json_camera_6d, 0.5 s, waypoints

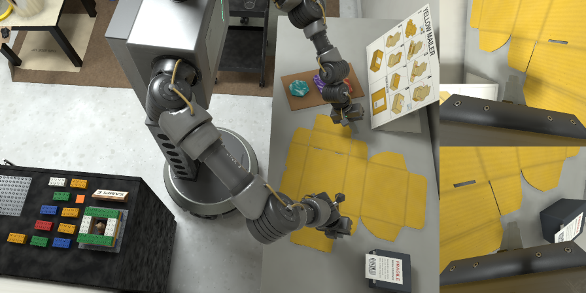R 420 306 1208, 49 52 70, 81 1 -58, 0. L 537 -65 1362, 57 62 54, -74 11 66, 0. Base. Camera 2101, -7 -41 -91
{"right": {"position": [0.420, 0.306, 1.208], "rotation": [0.313, -0.852, 0.420, 0.814, 0.012, -0.581], "gripper": 0.000}, "left": {"position": [0.537, -0.065, 1.362], "rotation": [-0.350, 0.778, -0.522, -0.742, 0.110, 0.662], "gripper": 0.000}, "base": [0.000, 0.000, 0.000]}

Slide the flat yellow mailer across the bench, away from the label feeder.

{"right": {"position": [0.401, 0.313, 1.242], "rotation": [0.313, -0.852, 0.420, 0.813, 0.011, -0.583], "gripper": 0.000}, "left": {"position": [0.510, -0.055, 1.396], "rotation": [-0.353, 0.775, -0.525, -0.733, 0.120, 0.670], "gripper": 0.000}, "base": [0.001, 0.000, 0.001]}
